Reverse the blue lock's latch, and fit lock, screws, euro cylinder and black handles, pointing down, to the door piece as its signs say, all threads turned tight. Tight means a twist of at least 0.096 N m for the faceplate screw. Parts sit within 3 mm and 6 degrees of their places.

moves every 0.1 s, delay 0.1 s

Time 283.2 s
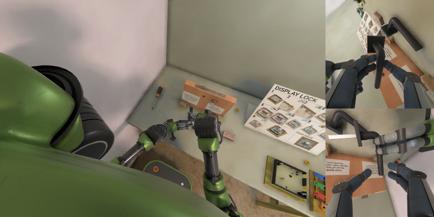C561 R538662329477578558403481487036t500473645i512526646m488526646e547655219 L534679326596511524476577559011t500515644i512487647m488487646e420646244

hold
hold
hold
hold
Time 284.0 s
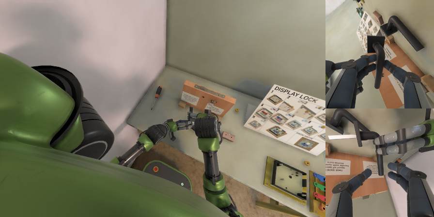C561 R539662329478578558403482487036t500473645i512526646m488526646e548655219 L534679326596511524476577559011t500515644i512487647m488487646e421646245

R503497499501500499500 L500499499494498496500
R507495500501501498500 L502498500487495491500
R512493501501502497500 L503497501477492485500
R516491501502503496500 L504496501469490480500
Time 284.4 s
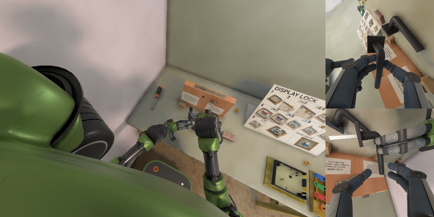C561 R540661329479578559402483488036t500473645i512526646m488526646e548655220 L534679326596508526479583552011t500515644i512487647m488487646e421646245

R520488502502503495500 L505495501463488477500
R523486502503503494500 L505494501460488475500
R528483502503504493500 L505494501459488475500
R532482503504504491500 L505494502459489475500
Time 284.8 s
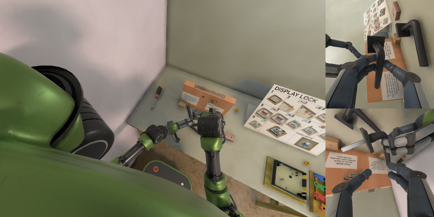C561 R547657330485578561401489490036t500473645i512526646m488526646e548655221 L536677327593497538497599513011t500515644i512487647m488487646e423647245

R535482503503503489500 L505494502459489475500
R537485503502502487500 L505494503459489475500
R537492502500500484500 L505494503459490475500
R535500502497497481500 L505494503458491475500
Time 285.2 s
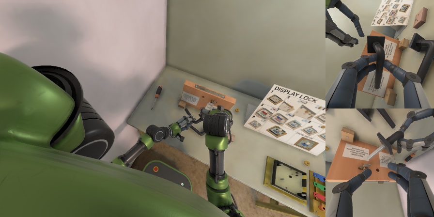C561 R558652331496577564400500493036t500473645i512526646m488526646e548655222 L537675328585494552525592470011t500515644i512487647m488487646e424648246

R531509502494493480500 L504494503458491475500
R527516503492491480500 L504495504458492475500
R521521504492490481500 L504495504458492476500
R516524505492490483500 L504496505457492476500
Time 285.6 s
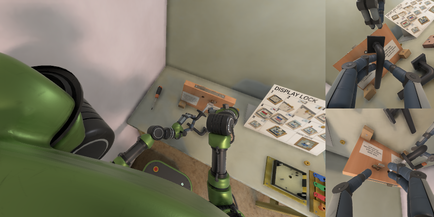C561 R568655332508581559403520485036t500473645i512526646m488526646e548655221 L538674330579499562550559437011t500515644i512487647m488487646e426648247

R511524505493491486500 L504498506458493477500
R508522505494492489500 L504499508460493479500
R506518504496494492500 L506500511470495484500
R504513503497495494500 L507499514481497490500t500472485m500525487
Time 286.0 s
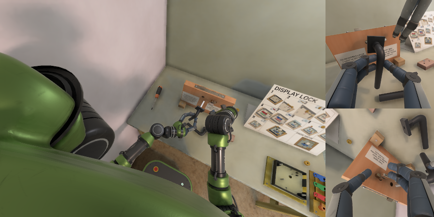C561 R572663334515583553409533474036t500473645i512526646m488526646e548655220 L539674333574511566565513425011t500515644i512487647m488487646e428649248

R503508501498497496500 L506499511
L504499507
hold
L500499500
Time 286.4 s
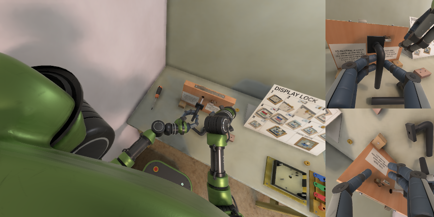C561 R573666335517584552412536470036t500473645i512526646m488526646e548655220 L541674336574514566567500425011t500515644i512487647m488487646e431651250

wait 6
L500499498
hold
hold
L500499499
hold
hold
L501499504500498499500
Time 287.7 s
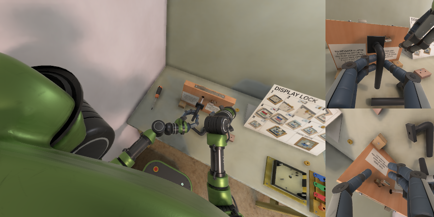C561 R573666335517584552412536470036t500473645i512526646m488526646e548655220 L542674336574514566567500425011t500515644i512487647m488487646e431651250

L503499508500497499500
L505499511
R500499499 L506500511
L506500512
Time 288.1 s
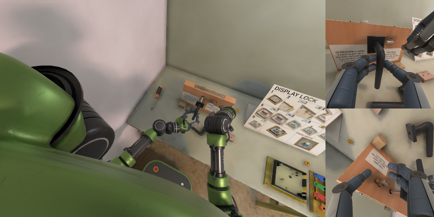C561 R573666335517584552412536470036t500473645i512526646m488526646e548655220 L543674339572514568569499427011t500515644i512487647m488487646e432651252

L506499511
L504499508
hold
hold
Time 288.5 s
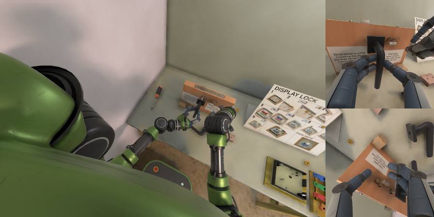C561 R573666334517584552412536470036t500473645i512526646m488526646e548655220 L544674342572514568569499427011t500515644i512487647m488487646e435652254

hold
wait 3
L502499505
L505499510
L508499515
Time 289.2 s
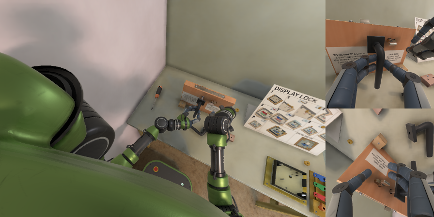C561 R573666335517584552412536470036t500473645i512526646m488526646e548655220 L545674343572514568569499427011t500515644i512487647m488487646e436653255

L509500517
L509500518
L508499516
L505499511
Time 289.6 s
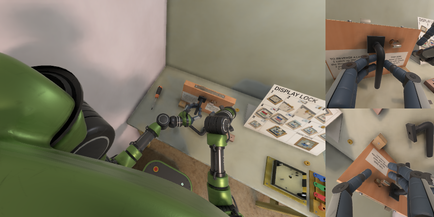C561 R573666334517584552412536470036t500473645i512526646m488526646e548655220 L548674349572514568569499427011t500515644i512487647m488487646e440654259

L503499505501499500500
hold
hold
hold
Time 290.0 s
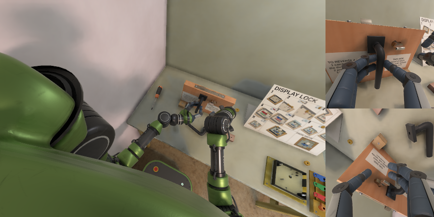C561 R573665335517584552412536470036t500473645i512526646m488526646e548655220 L549674351572513568569500428011t500515644i512487647m488487646e441654261

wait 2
Lt500485494i500514495m500514494
Lt500501500i500501500m500501500
Lt500501500i500499500m500499500
Lt500502500i500497500m500497500
L501499501t500503500i500496500m500496500
Lt500508500i500490500m500491500
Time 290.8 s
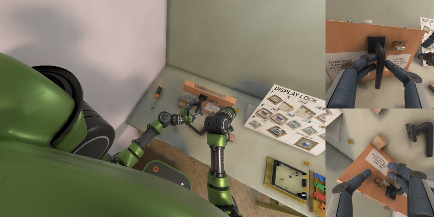C561 R573666335517584552412536470036t500473645i512526646m488526646e548655220 L549674351572513569569500428017t500519645i512485647m488485646e441654261

Lt500510500i500490499m500490500
Lt500506500
Li500496500
hold
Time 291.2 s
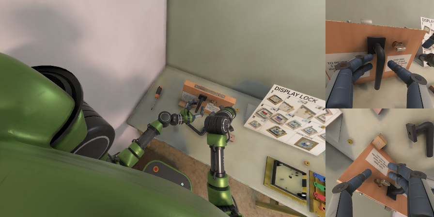C561 R573666334517584552412536470036t500473645i512526646m488526646e548655219 L549674351572513569569500428035t500527645i512475646m488475646e441654261

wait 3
Lt500500501
R497501498499499500500 L495498495
R494504497497498500500 L488497488
R488508495493496500500 L480493481499503499500
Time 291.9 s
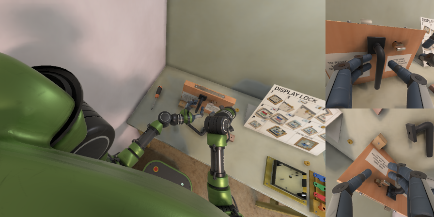C561 R573666334517584551412536469036t500473645i512526646m488526646e548655219 L548674350572513569569500428036t500527646i512474647m488474646e440654259

R483512493490494500500 L474486479499507499500
R478517492487492501500 L476472488499514497500
R473522490483491501500 L484453505501521495500
R470525489481489502500 L497439523501527493500
